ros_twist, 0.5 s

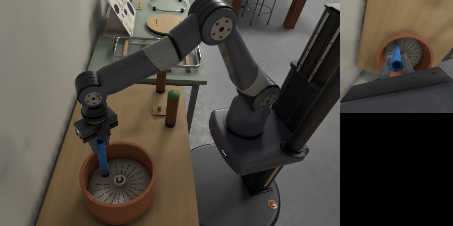R 606 39 208, 1 0 -100, -90 -44 -1, 31. Base. Camera 591 545 839, -26 -66 -70, -95 29 8

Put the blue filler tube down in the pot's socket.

twist: {linear: {x: -0.002, y: 0.002, z: -0.022}, angular: {x: 0.02, y: 0.00, z: 0.00}}
gripper: {position: 0.000}
cmd_vel: {linear: {x: 0.000, y: 0.000}, angular: {z: 0.000}}
